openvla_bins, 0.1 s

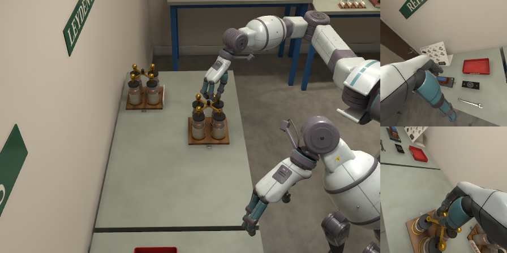R 109 -134 1707, 0 76 65, -78 41 -47, 15, tips 22 40 152, 30 74 153, 5 77 154. L 204 223 1029, 1 76 65, 79 -41 46, 119, tips 22 14 152, 30 -130 154, 6 -130 154. Base. Camera 1243, -1 -76 -65

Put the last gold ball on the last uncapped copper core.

131 133 131 128 128 128 1 128 128 128 128 128 128 128 128 128 128 128 128 128 128 128 255 128 128 128 128 128 128 128 128 128 128 128 128
